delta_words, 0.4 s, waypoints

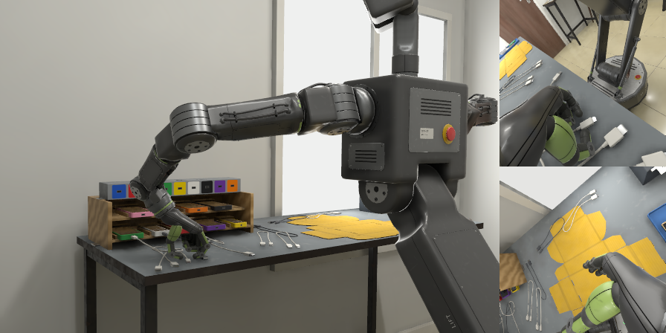R 461 32 1800, -72 42 -55, -5 77 64, 96, tips 15 -12 123, 21 106 124, 4 106 125, -13 107 122, -28 104 102. L -157 300 1227, 2 100 -10, -97 -1 -25, 11, tips 17 -28 107, 18 -66 108, 7 -43 74, -10 -40 66, -22 -39 60. Base. Camera 303, 0 5 100, 100 -1 0

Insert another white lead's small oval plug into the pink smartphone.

R away 1 L down 12 tipaway 0 open 1t500501499i500500500m500500499r500500500l500500500 B500500499
